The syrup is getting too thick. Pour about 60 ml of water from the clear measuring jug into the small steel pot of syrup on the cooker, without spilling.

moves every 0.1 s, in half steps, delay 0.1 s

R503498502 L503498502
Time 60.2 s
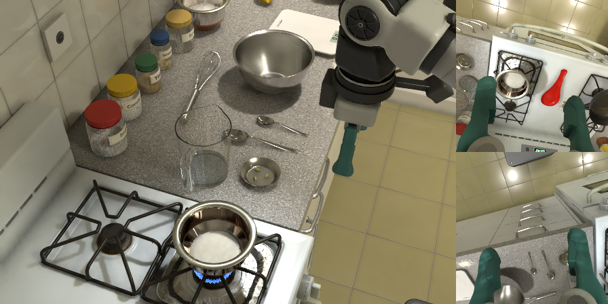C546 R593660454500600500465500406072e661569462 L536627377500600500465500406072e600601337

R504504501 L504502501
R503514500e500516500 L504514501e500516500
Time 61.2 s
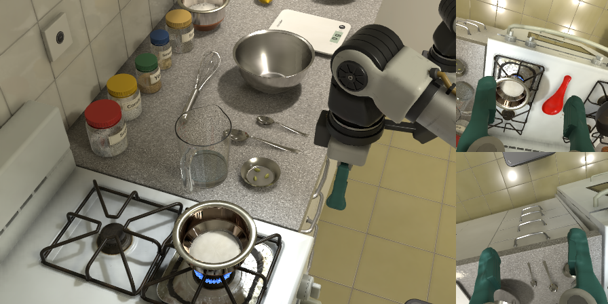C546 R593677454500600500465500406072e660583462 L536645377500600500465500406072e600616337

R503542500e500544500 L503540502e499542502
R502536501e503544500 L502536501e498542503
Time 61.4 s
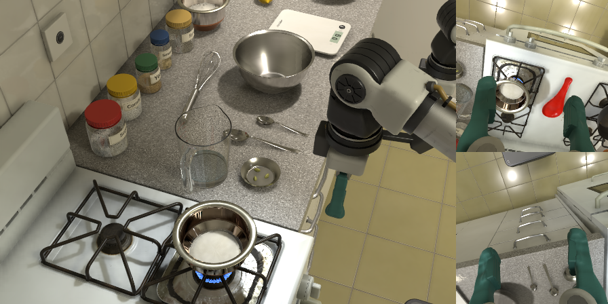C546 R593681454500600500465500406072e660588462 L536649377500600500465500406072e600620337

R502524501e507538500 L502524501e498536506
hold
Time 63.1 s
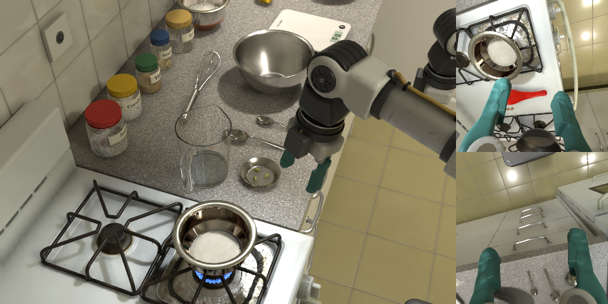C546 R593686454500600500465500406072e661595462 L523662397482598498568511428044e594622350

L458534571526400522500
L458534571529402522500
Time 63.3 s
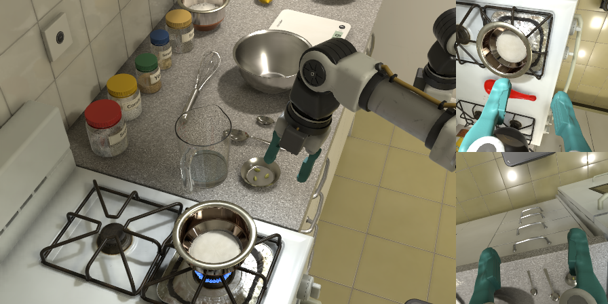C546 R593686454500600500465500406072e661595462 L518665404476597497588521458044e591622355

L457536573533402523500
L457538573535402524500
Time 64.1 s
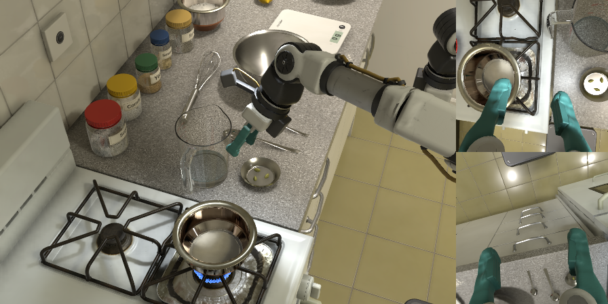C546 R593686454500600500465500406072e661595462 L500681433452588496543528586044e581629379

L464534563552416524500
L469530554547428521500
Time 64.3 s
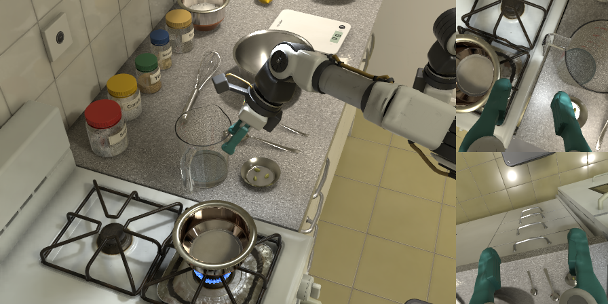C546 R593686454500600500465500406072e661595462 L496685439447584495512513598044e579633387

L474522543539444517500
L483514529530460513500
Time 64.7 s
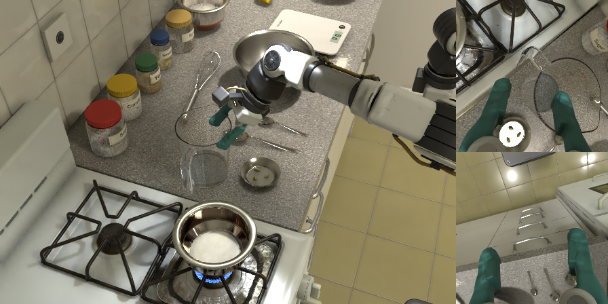C546 R593686454500600500465500406072e661595462 L490690449439579494470484594044e578640397

L500500503
hold
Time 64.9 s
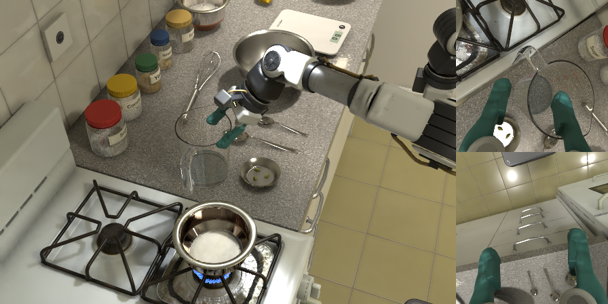C546 R593686454500600500465500406072e661595462 L489691450438578494466479592044e578641398

hold
hold
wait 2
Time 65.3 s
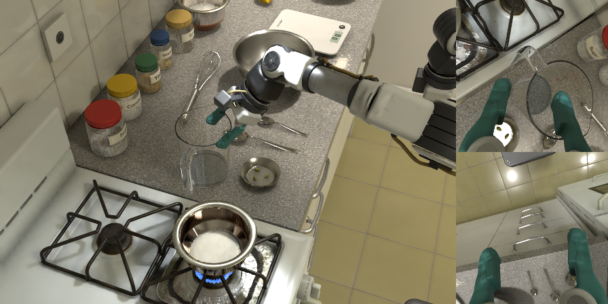C546 R593686454500600500465500406072e661595462 L489691450438578495466479592044e578641398

L504496498
hold
L504496498
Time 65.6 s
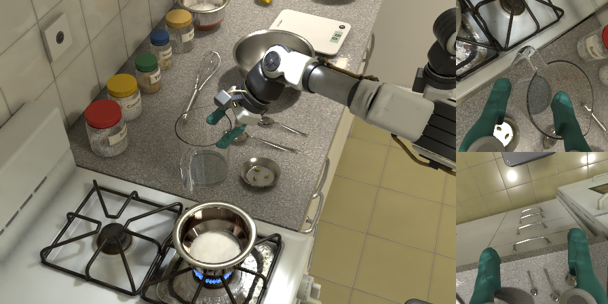C546 R593686454500600500465500406072e661595462 L489691450438578495466479592044e578641398

hold
hold
hold
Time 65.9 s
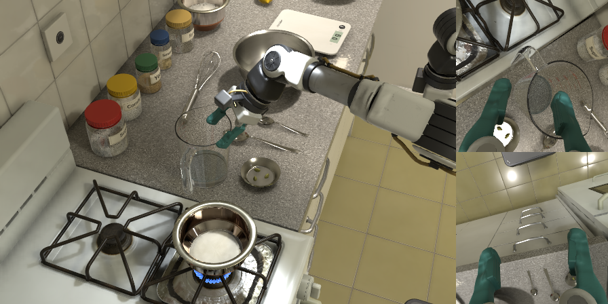C546 R593686454500600500465500406072e661595462 L489691450438578495466479592044e578641398

L502504501500500500486
L499512502
L495526504
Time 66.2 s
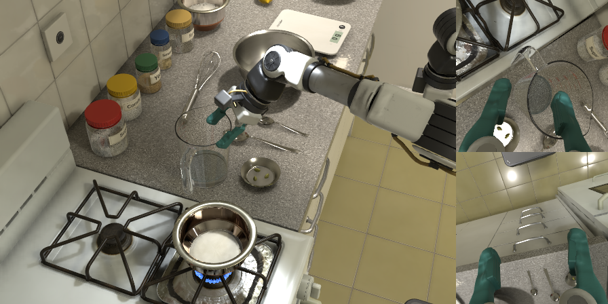C546 R593686454500600500465500406072e661595462 L489691450438578495466479592044e578641398

L492536507500502500500
L493550510500504500500
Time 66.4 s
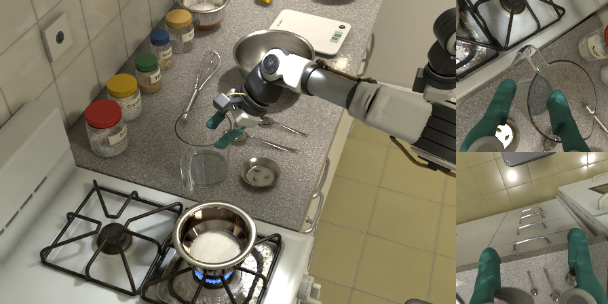C546 R593686454500600500465500406072e661595462 L488694450438578495466479592030e578643399

L492556507499506502500
L496556505
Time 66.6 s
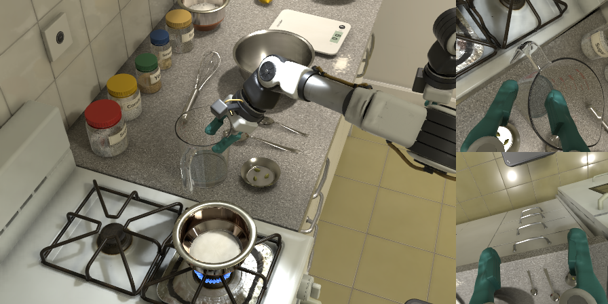C546 R593686454500600500465500406072e661595462 L487699451438578495467479592030e577647401

L500544503
L503532502
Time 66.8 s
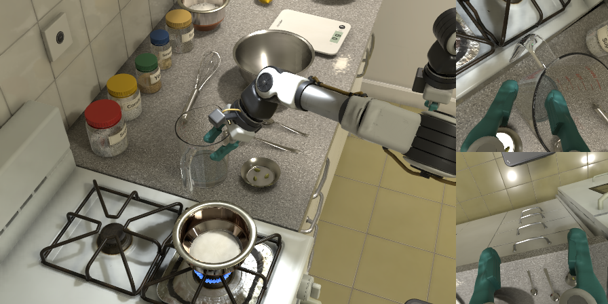C546 R593686454500600500465500406072e661595462 L486705452438578496469480593030e577650402

L503518500
L503508500
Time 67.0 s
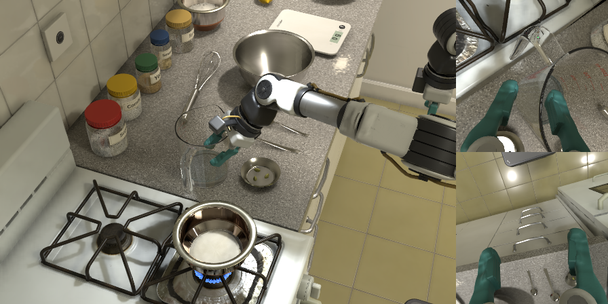C546 R593686454500600500465500406072e661595462 L486709452438578496469480593030e577653403

hold
hold
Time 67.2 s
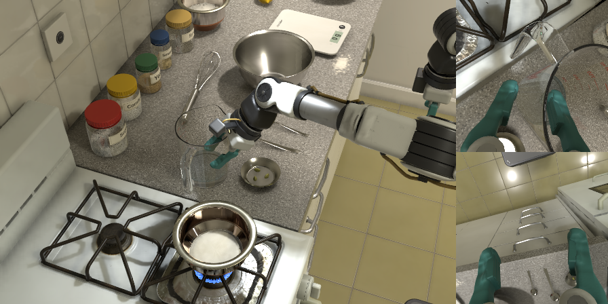C546 R593686454500600500465500406072e661595462 L486710452438578496469480593030e577653403

hold
L503498500500500500470
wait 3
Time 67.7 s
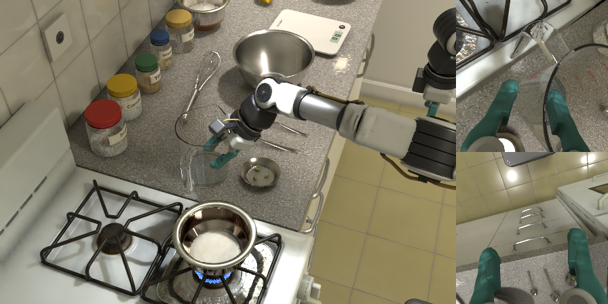C546 R593686454500600500465500406072e661595462 L486710452438578496469480593030e577653403

hold
hold
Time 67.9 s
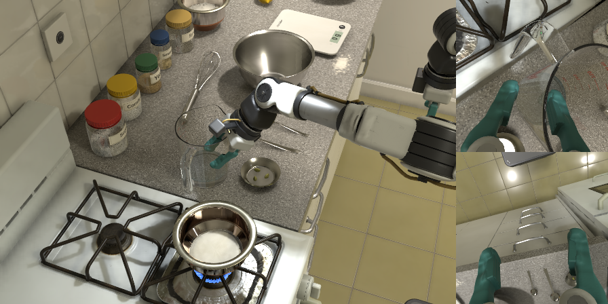C546 R593686454500600500465500406072e661595462 L486710452438578496469480593022e577653403

hold
hold
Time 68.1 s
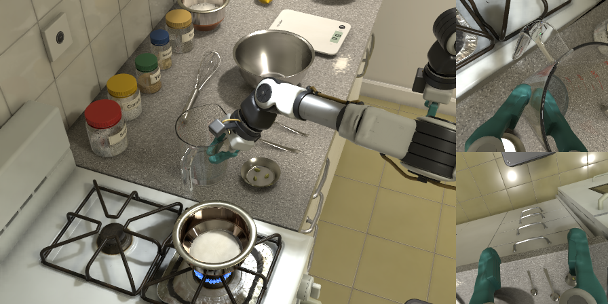C546 R593686454500600500465500406072e661595462 L486710452438578496469480593003e577654403

hold
hold
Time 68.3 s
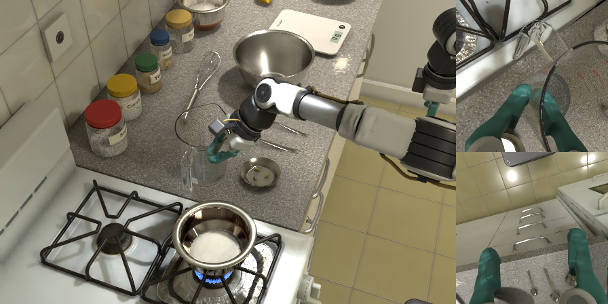C546 R593686454500600500465500406072e661595462 L486710452438578496469480593003e577654403

L504490498502502501500
L502484497502504501500
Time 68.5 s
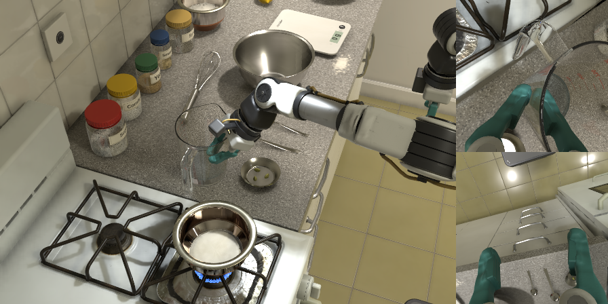C546 R593686454500600500465500406072e661595462 L486710452438578496469480593003e577654403

L499482494502510501500
L497484490502520501500
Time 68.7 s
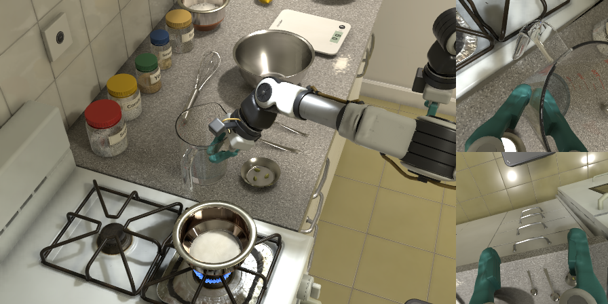C546 R593686454500600500465500406072e661595462 L486709452438578497470480593003e577652402

L495486484502532501500
L493488480502540501500
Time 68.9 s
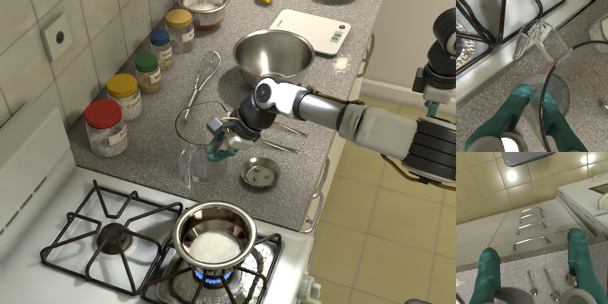C546 R593686454500600500465500406072e661595462 L486708451438578501476480595003e576651399

L492492481502544501500
L491494483502546501500
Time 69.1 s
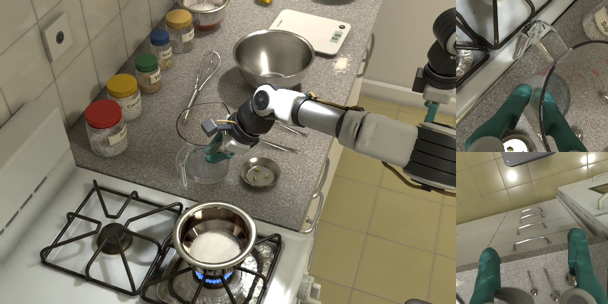C546 R593686454500600500465500406072e661595462 L485707449438578509489480597003e575649393

L489496484500548500500
L490498487502548501500
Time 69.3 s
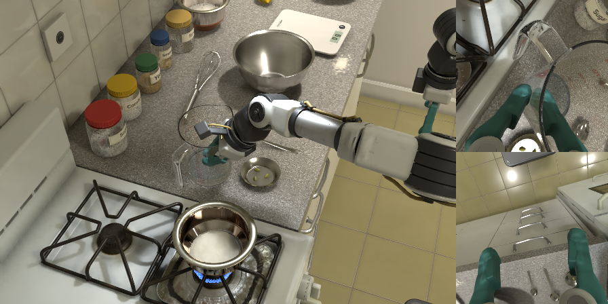C546 R593686454500600500465500406072e661595462 L484707448441578520506480598003e574649388

L491500488502544501500
L493504492502536501500
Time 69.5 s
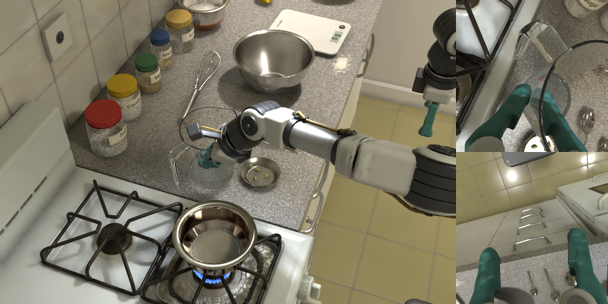C546 R593686454500600500465500406072e661595462 L483707446445579529523480595003e573652384

L496508495502526501500
L500510497502516501500
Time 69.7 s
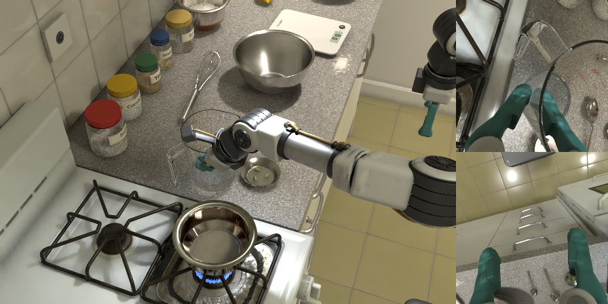C546 R593686454500600500465500406072e661595462 L482708445450578537535480591003e572656383

L503508500
hold
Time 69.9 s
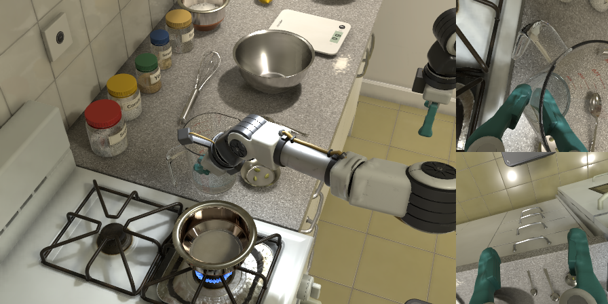C546 R593686454500600500465500406072e661595462 L481709445452578540541480589003e572658382

hold
hold
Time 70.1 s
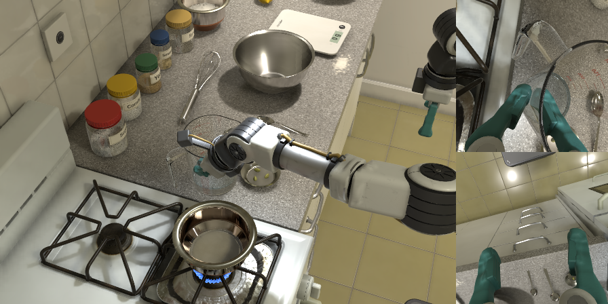C546 R593686454500600500465500406072e661595462 L481710445452578540542480589003e572659383

hold
hold
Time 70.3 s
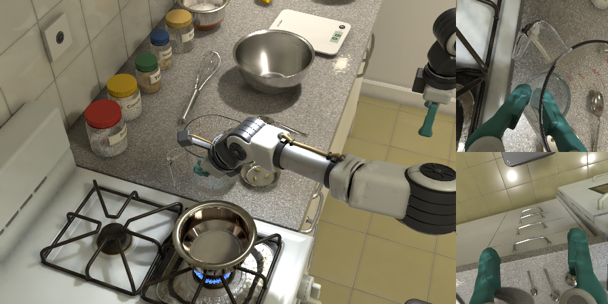C546 R593686454500600500465500406072e661595462 L481710445452578540542480589003e572659383

hold
L503494502
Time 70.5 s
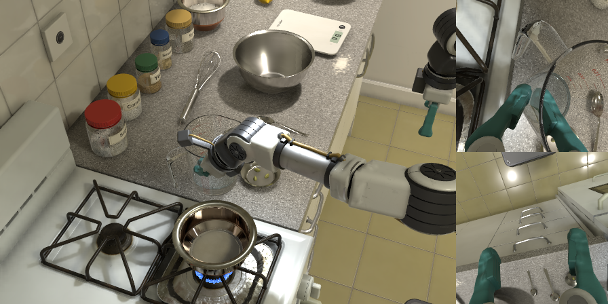C546 R593686454500600500465500406072e661595462 L481710445452578540542480589003e572659383

hold
hold
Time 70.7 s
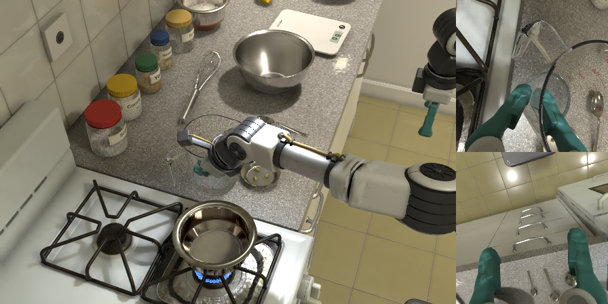C546 R593686454500600500465500406072e661595462 L481710445452578540542480589003e572659383

hold
L503498500500500500540
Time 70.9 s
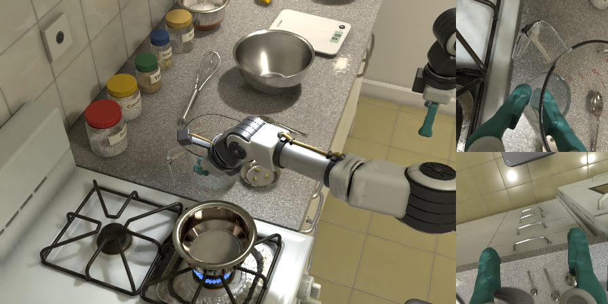C546 R593686454500600500465500406072e661595462 L481710445452578540542480589003e572659383

hold
hold
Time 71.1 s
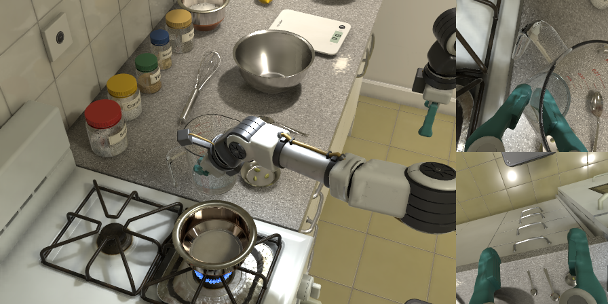C546 R593686454500600500465500406072e661595462 L481710445452578540542480589003e572659383

hold
L506496499
